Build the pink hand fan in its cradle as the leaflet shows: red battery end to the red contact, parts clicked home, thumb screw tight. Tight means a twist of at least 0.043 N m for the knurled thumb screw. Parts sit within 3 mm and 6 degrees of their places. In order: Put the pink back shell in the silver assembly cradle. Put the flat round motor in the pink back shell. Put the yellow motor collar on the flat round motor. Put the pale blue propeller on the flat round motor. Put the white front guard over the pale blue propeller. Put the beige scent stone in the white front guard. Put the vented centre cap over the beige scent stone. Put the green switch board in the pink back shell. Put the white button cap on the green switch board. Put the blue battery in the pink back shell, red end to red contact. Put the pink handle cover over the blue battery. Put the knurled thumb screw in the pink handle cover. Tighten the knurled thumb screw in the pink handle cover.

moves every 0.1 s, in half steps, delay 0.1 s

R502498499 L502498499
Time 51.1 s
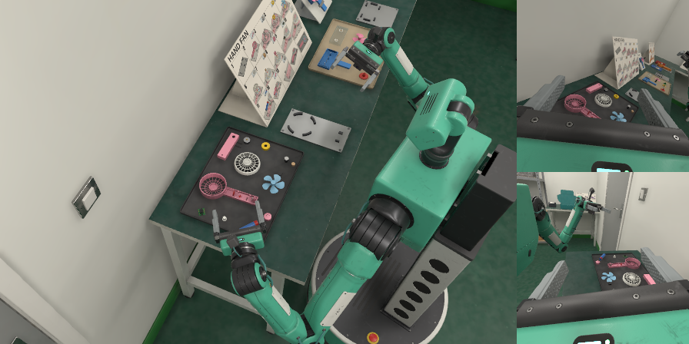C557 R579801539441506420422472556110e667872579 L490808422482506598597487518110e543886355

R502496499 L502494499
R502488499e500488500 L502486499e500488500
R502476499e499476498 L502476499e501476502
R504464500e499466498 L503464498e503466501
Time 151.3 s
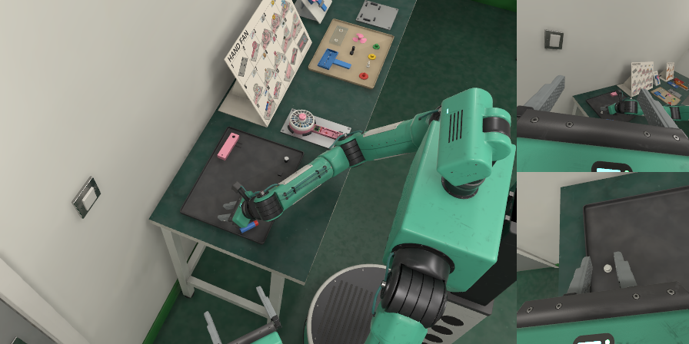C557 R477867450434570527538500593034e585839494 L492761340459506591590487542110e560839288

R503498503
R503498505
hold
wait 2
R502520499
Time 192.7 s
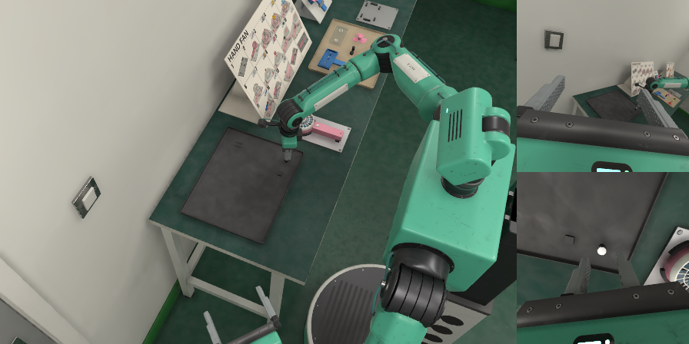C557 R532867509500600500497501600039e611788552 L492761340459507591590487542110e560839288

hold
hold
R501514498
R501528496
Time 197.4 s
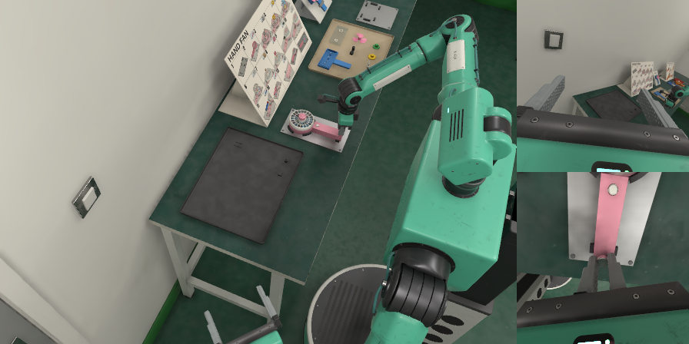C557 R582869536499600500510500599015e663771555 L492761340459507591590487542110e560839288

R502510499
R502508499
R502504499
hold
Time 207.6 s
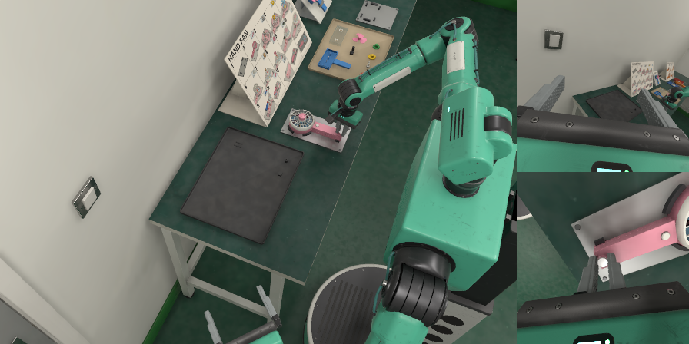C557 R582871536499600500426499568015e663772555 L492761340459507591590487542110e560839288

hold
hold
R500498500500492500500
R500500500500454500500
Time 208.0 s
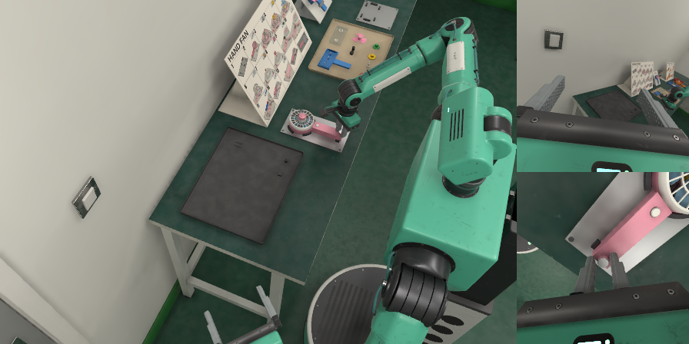C557 R582871536499600500450500586022e663773555 L492761340459507591590487542110e560839288

R502500499500412500500e497494503
R502498499500392500500
R502496499500386500500
R503500497500386500500
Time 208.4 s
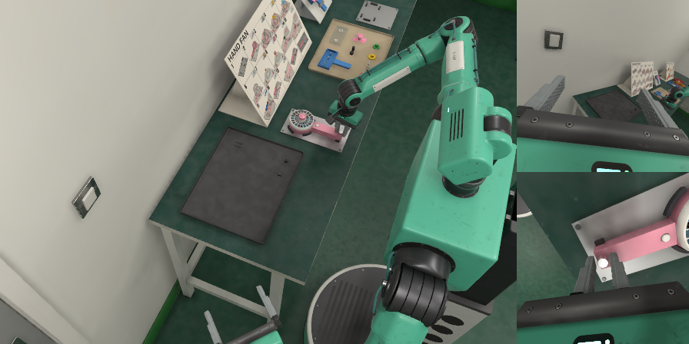C557 R582871536499600500413499549022e663772555 L492761340459507591590487542110e560839288

R502500499500388500500
R502498499500386500500
R502498499500388500500
R501498498500388500500
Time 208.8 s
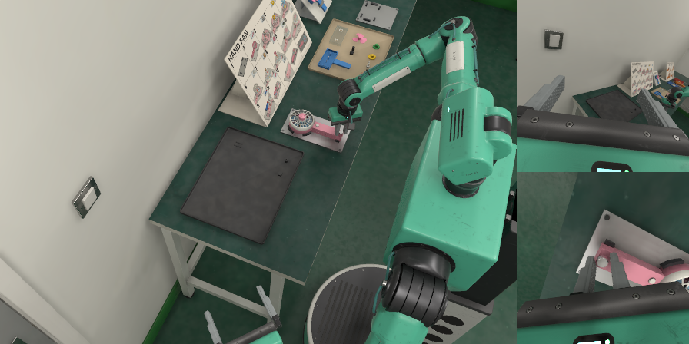C557 R582871536499600500405499468022e662772555 L492761340459507591590487542110e560839288

R501498498500388500500
R500498500500386500500
R500498500500386500500
R502498499500388500500e492496502
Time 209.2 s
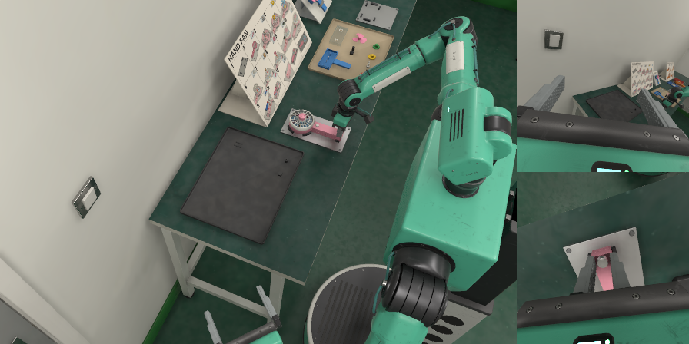C557 R582871536500600500460500408022e662772555 L492761340459507591590487542110e560839288

R502498499500388500500
R500498500500386500500
R503500497500386500500
R502498499500386500500
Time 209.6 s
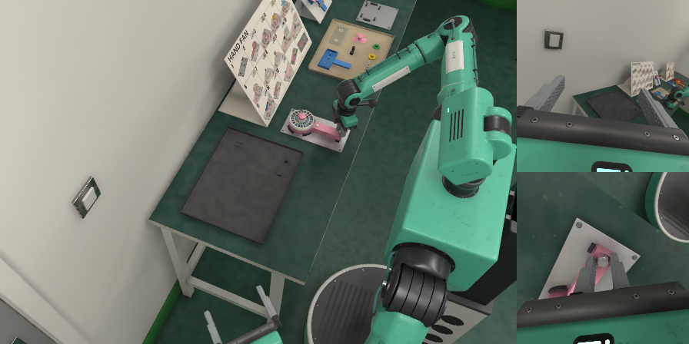C557 R582871536500600500541500409022e662772556 L492761340459507591590487542110e560839288

R502498499500388500500
R502498499500386500500
R501500498500386500500
R502498499500386500500
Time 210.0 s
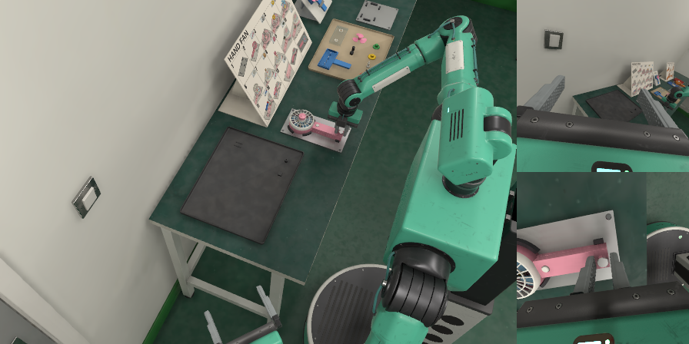C557 R582871536500600500595500469022e662772556 L492761340459507591590487542110e560839288

R500498500500388500500
R500498500500386500500
R501498498498386501500e494496502
R502498499499386502500
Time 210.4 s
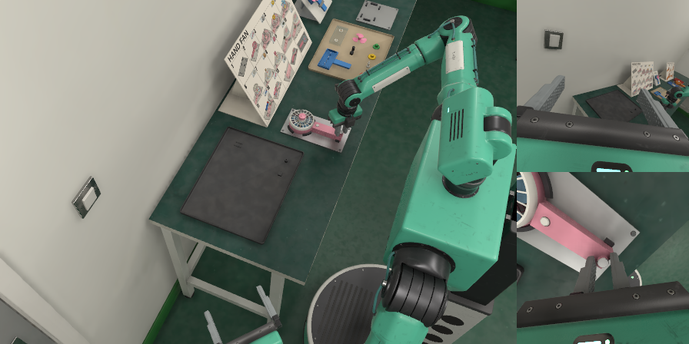C557 R582871536500600501587500550022e662772556 L492761340459507591590487542110e560839288

R502498499501396502500
R502500499500432500500
hold
hold
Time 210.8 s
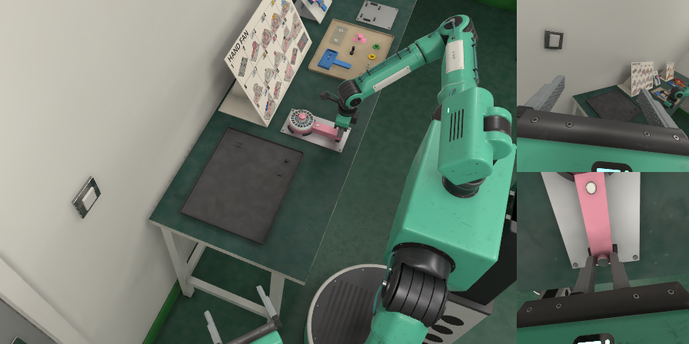C557 R582871536499600500534500594022e662771556 L492761340459507591590487542110e560839288

R501498498500500500490
hold
hold
hold
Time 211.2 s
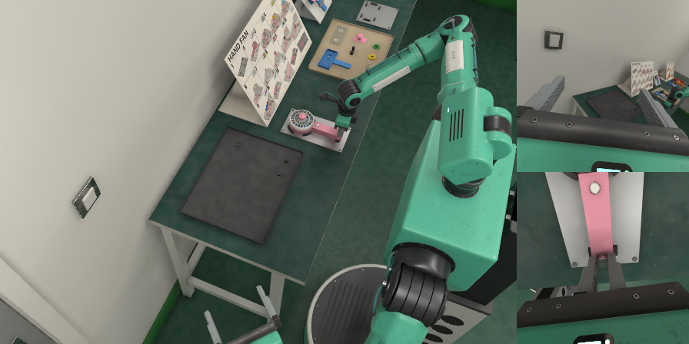C557 R582871536499600500533501595015e662771556 L492761340459507591590487542110e560839288

hold
R502498499500500500496
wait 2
R501498498501546502500
R501498498500594500500
R502498499500614500500
R502498499500612500500
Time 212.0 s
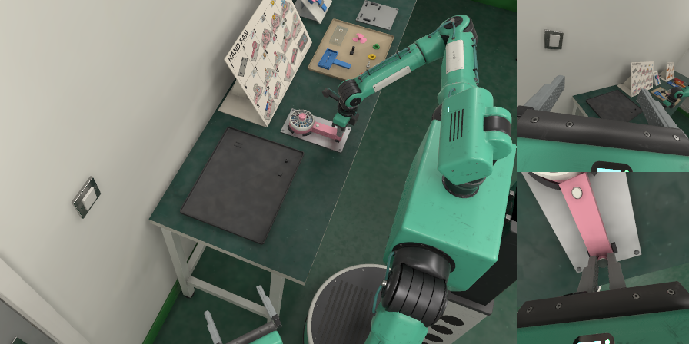C557 R582871536499600500562501579015e662771556 L492761340459507591590487542110e560839288

R501498498502612499500
R501498498500612500500
R501498498500614500500
R501498498500614500500e494498502
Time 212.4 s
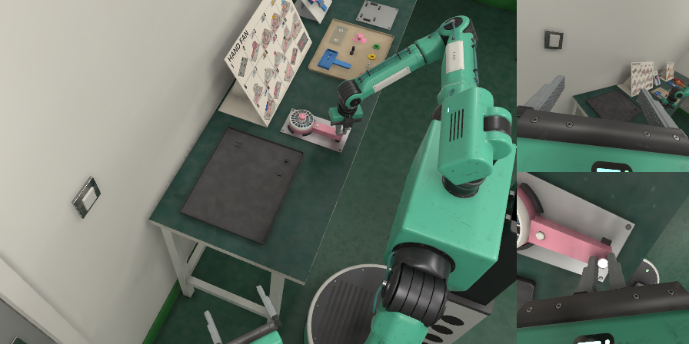C557 R582871536499600500600501508015e662772555 L492761340459507591590487542110e560839288

R501498498499614498500
R499498498500614500500
R501498498500614500500
R501498498500612500500
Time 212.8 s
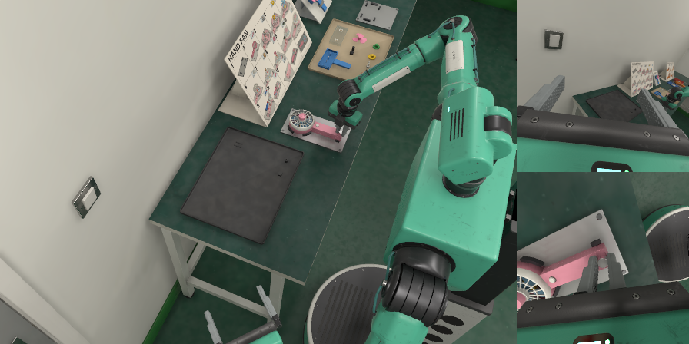C557 R582871536500600500579500439015e662772556 L492761340459507591590487542110e560839288

R501498498500612500500
R501498498500612500500
R499498498498614501500
R499498498498614501500
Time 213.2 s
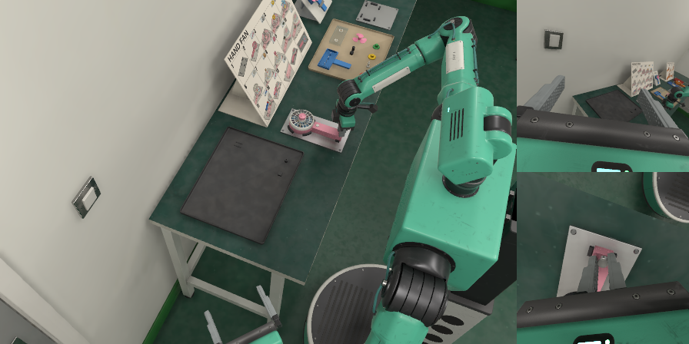C557 R582871536500600500498500400015e662772555 L492761340459507591590487542110e560839288

R499498498500614500500
R499498498500612500500e494498502
R500498500500612500500
R500498500500614500500
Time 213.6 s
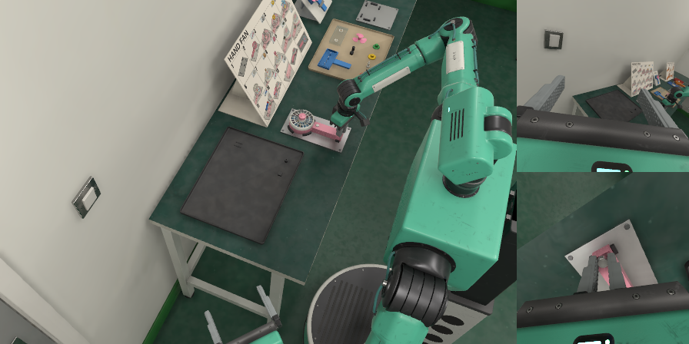C557 R582871536500600499431499427015e662772555 L492761340459507591590487542110e560839288

R502498499502614499500
R502498499502614499500
R502498499500614500500
R502498499501614502500
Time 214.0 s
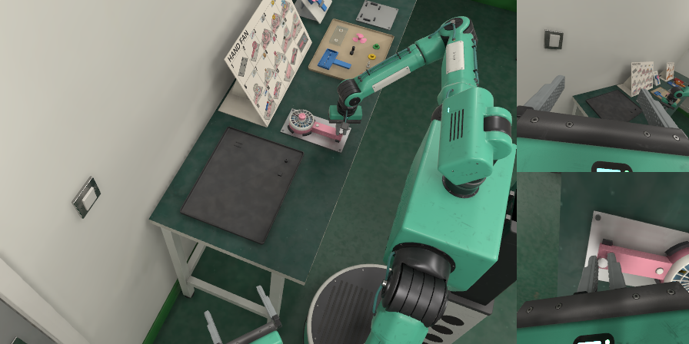C557 R582871536499600499401499512015e662772555 L492761340459507591590487542110e560839288

R502498499500614500500
R501498498500606500510
R499498498500566500507
R502500499500524500500
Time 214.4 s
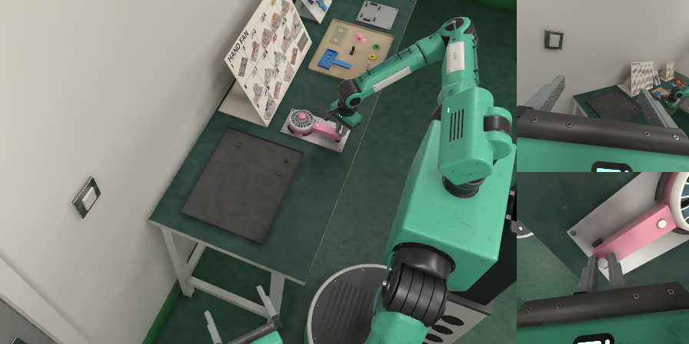C557 R582871536499600499434500575016e663773555 L492761340459507591590487542110e560839288

hold
R502498499500492500500
R501498498500454500500
R501498498500412500500e494498502
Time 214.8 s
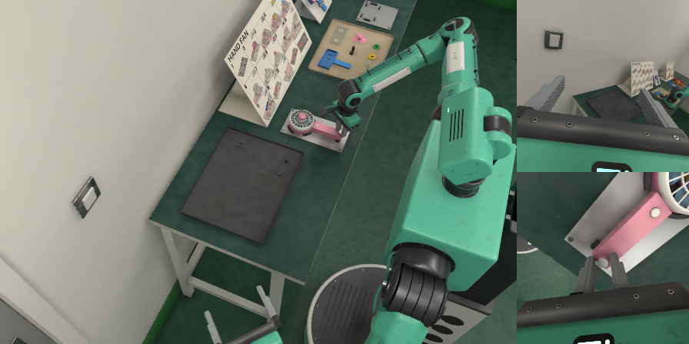C557 R582871536499600499448500585022e663773555 L492761340459507591590487542110e560839288

R501498498500392500500
R502498499501388502500
R502500499500388500500
R502498499500386500500
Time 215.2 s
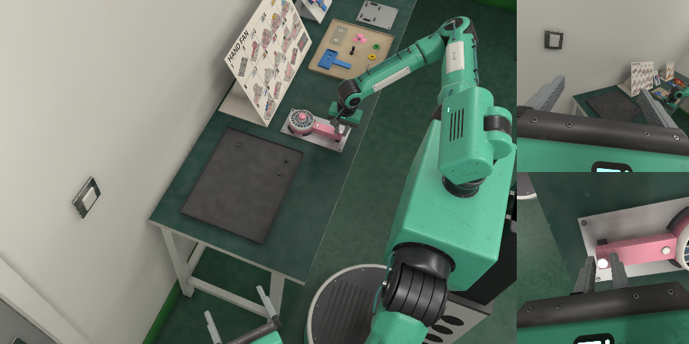C557 R582871536499600499405499531022e663772555 L492761340459507591590487542110e560839288

R502498499500388500500
R502498499500388500500
R501498498500386500500
R501498498501386502500e494496502
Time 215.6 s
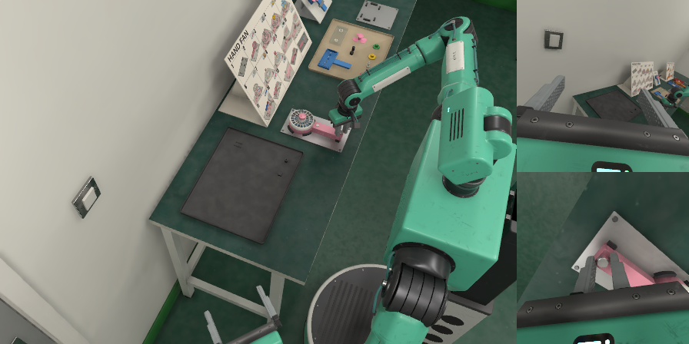C557 R582871536500600499414499449022e663773555 L492761340459507591590487542110e560839288

R500498500501386502500
R500498500500388500500
R504500499499386498500
R502498499500386500500
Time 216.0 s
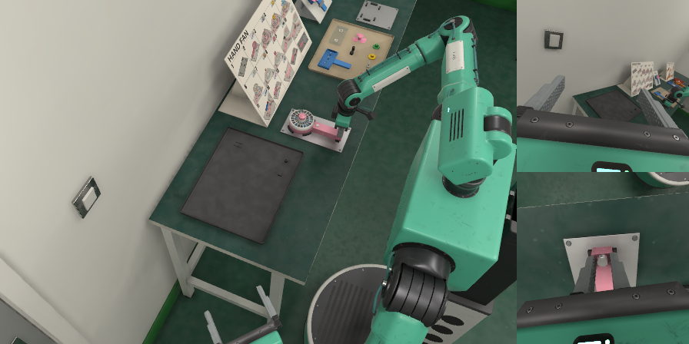C557 R582871536499600500479499402022e662772556 L492761340459507591590487542110e560839288

R502498499500386500500
R502498499500386500500
R501498498500388500500
R500498500501388502500
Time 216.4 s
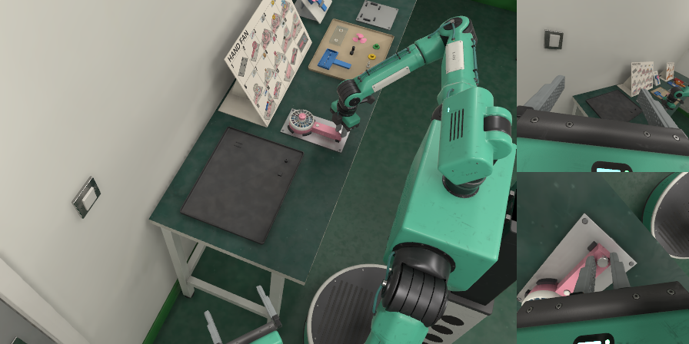C557 R582871536500600500559500419022e662772556 L492761340459507591590487542110e560839288

R500498500501388502500
R502498499500388500500e492496502
R501498498500386500500
R499498498500386500500
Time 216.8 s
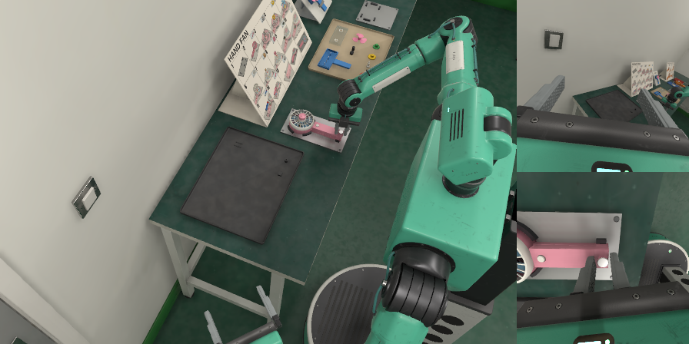C557 R582871536499600500599501489022e662772556 L492761340459507591590487542110e560839288

R502500499500388500500
R502498499500394500500
R502498499500432500500
hold
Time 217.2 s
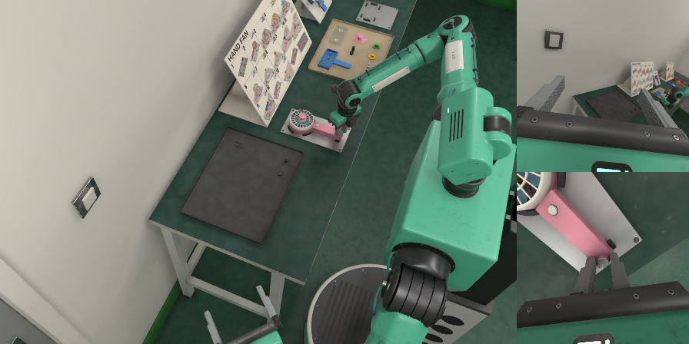C557 R582871536499600500576500565022e662771556 L492761340459507591590487542110e560839288

R502500499500496500500
R502498499501500502490
hold
hold
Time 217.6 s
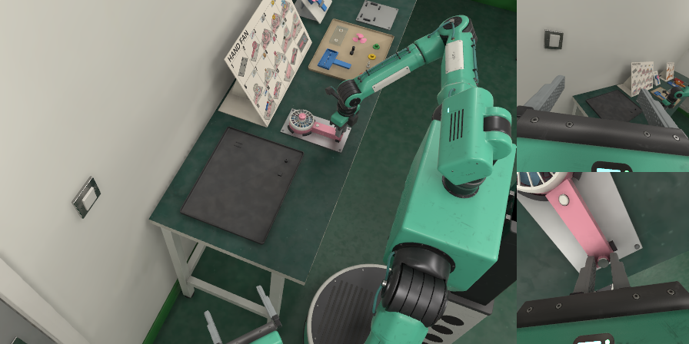C557 R582871536499600500568500573021e662771556 L492761340459507591590487542110e560839288

hold
hold
R501498498500500500496
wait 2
R502498499500546500500
R502498499500592500500
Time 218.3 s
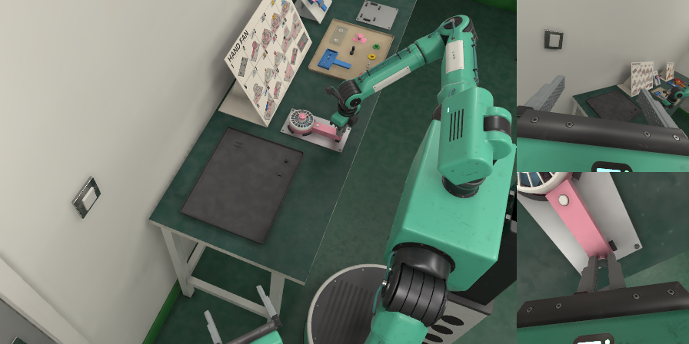C557 R582871536499600501571501571015e662771556 L492761340459507591590487542110e560839288

R501498498500612500500
R501498498500612500500
R501498498500614500500
R499498498500614500500e494500502
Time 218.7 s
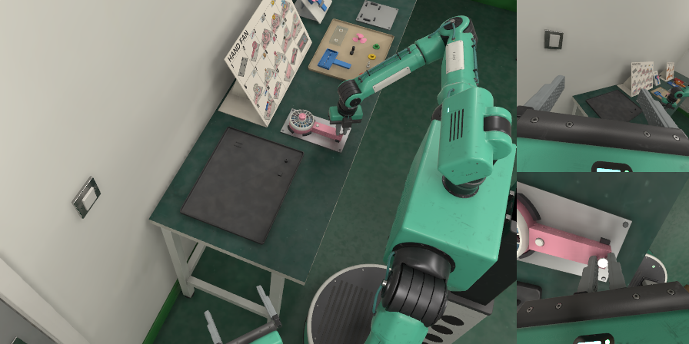C557 R582871536499600501600501497015e662772556 L492761340459507591590487542110e560839288

R499498498500612500500
R499498498500612500500
R501500498500614500500
R501498498500612500500
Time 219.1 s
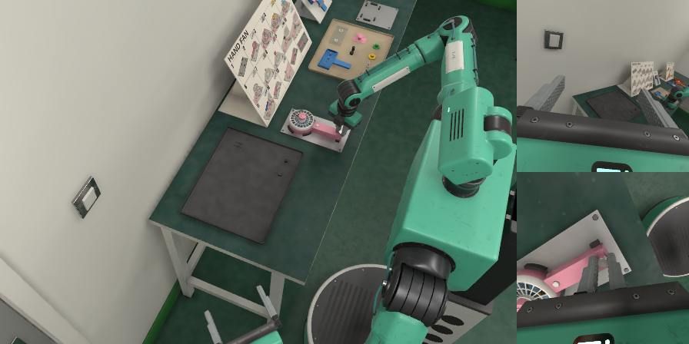C557 R582871536500600500572500431015e662772556 L492761340459507591590487542110e560839288

R501498498500612500500
R501498498500612500500
R501498498500612500500
R501498498500612500500e499494502
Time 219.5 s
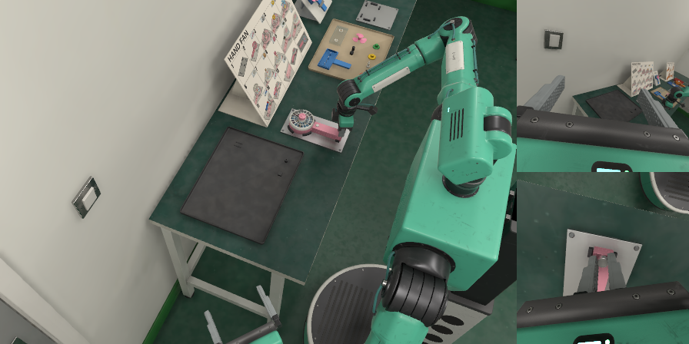C557 R582871536500600500488500401015e662772555 L492761340459507591590487542110e560839288

R499498498500614500500
R499498498500614500500
R502500499501612502500
R502500499501612502500
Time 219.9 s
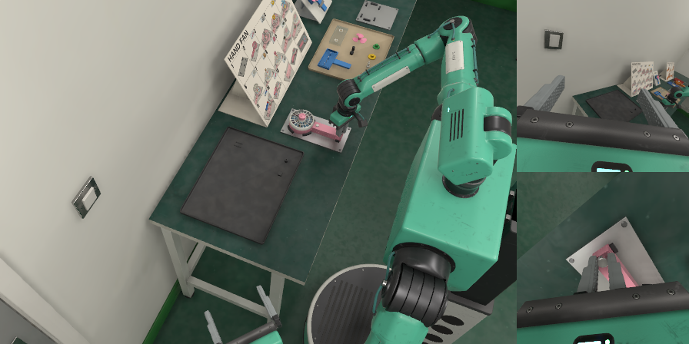C557 R582871536500600499418499442015e662772556 L492761340459507591590487542110e560839288

R502498499500614500500
R500498500500612500500
R502498499500614500500
R502498499500612500500
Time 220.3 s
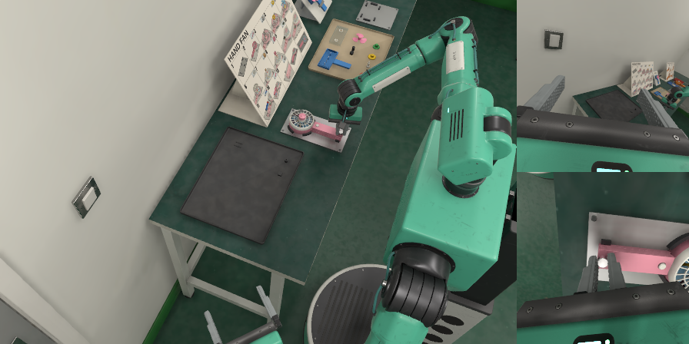C557 R582871536499600499402499522015e663772555 L492761340459507591590487542110e560839288

R501500498500612500500
R501498498500606500510
R501498498500568500507
hold
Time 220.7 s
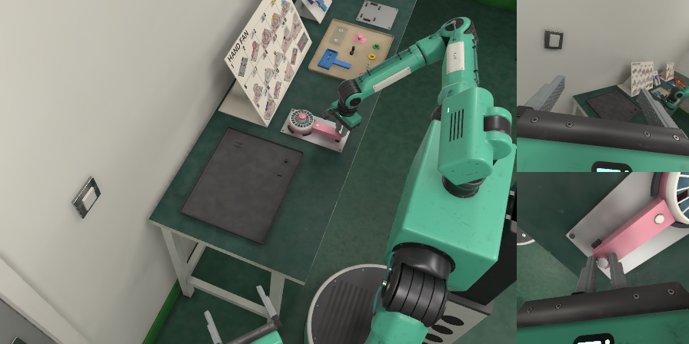C557 R582871536498600499445500584025e663773555 L492761340459507591590487542110e560839288

hold
R500498500500492500500
R500498500500454500500
R502500499500412500500e494498502
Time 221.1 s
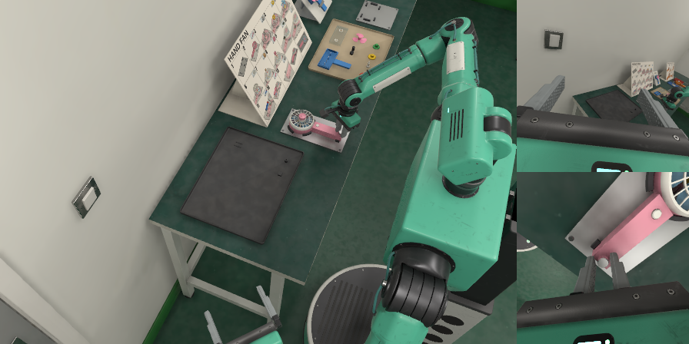C557 R582871536499600499447500585022e663773555 L492761340459507591590487542110e560839288

R502500499500392500500
R502498499500388500500
R501498498500386500500
R501498498501386502500
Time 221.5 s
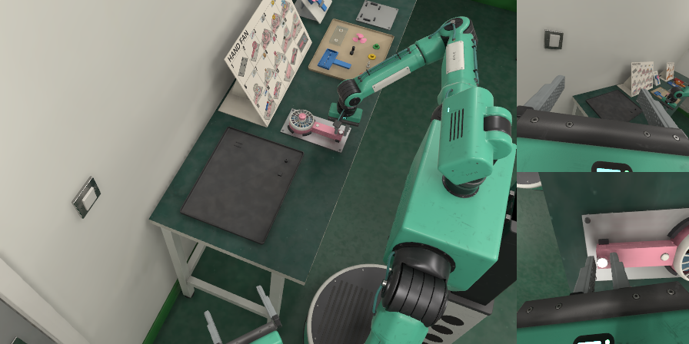C557 R582871536499600499402499519022e663772555 L492761340459507591590487542110e560839288

R502498499500388500500
R502498499500388500500
R502498499500386500500
R502500499500388500500e495494503
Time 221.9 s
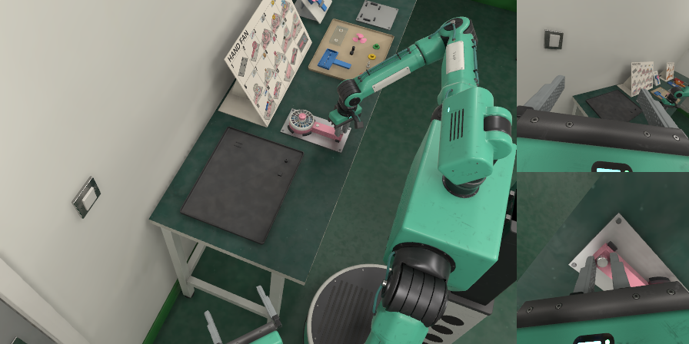C557 R582871536499600499420499440022e663773555 L492761340459507591590487542110e560839288

R502498499500386500500
R500496500500386500500
R501500498500388500500
R502500499500388500500
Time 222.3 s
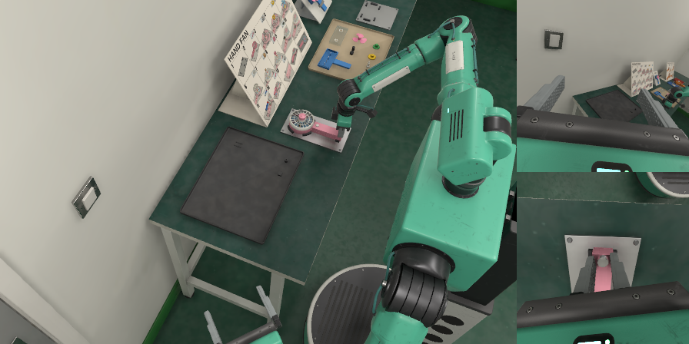C557 R582871536500600500491500400022e662772556 L492761340459507591590487542110e560840288

R502498499500386500500
R502498499500388500500
R501498498500388500500
R501498498500388500500
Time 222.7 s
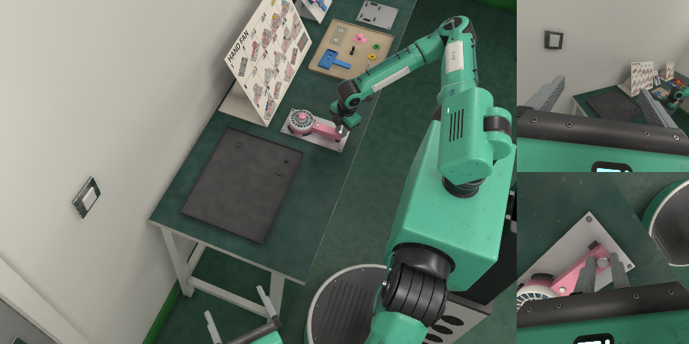C557 R582871536500600500568500426022e662772556 L492761340459507591590487542110e560840288

R502498499501386502500
R500498500501386502500
R500498500500386500500
R502498499500388500500e492494502
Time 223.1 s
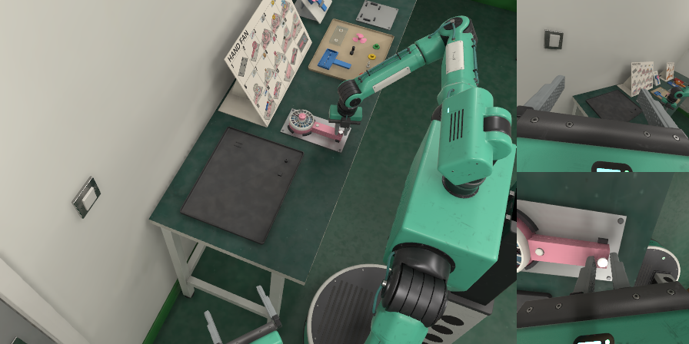C557 R582871536499600500600501501022e662772556 L492761340459507591590487542110e560840288

R502498499500388500500
R500498500500394500500
R501500498500432500500
hold
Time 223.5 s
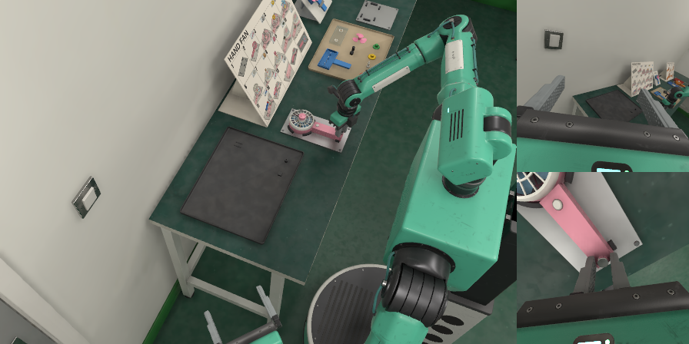C557 R582871536499600500571500571022e661771556 L492761340459507591590487542110e560839288

hold
R502498499500500500490
hold
hold
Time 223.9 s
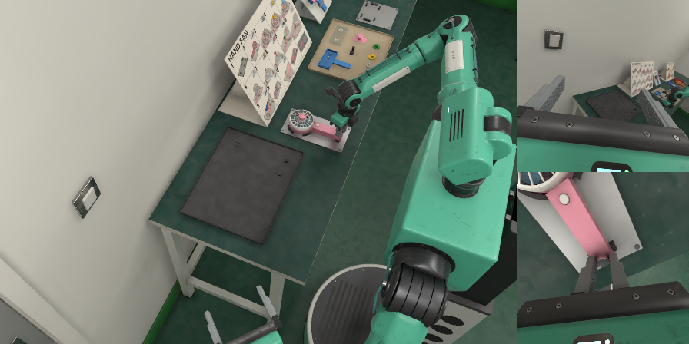C557 R582871536499600500567500574016e662771556 L492761340459507591590487542110e560839288

hold
hold
R501498498500500500496
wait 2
R502498499500546500504
R502498499500592500500
R502498499500612500500
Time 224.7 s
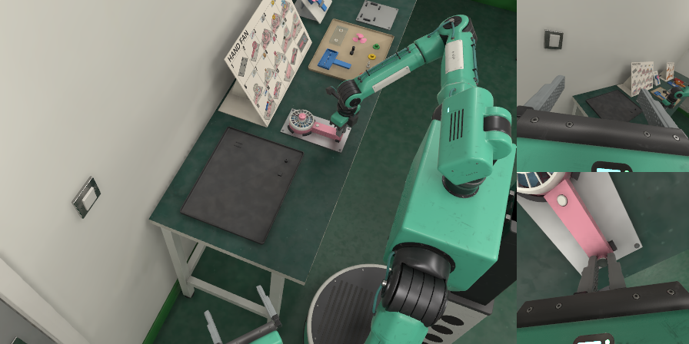C557 R582871536499600500576500565015e662771556 L492761340459507591590487542110e560839288

R502498499500612500500
R502498499500612500500
R501498498500610500500
R501498498500612500500
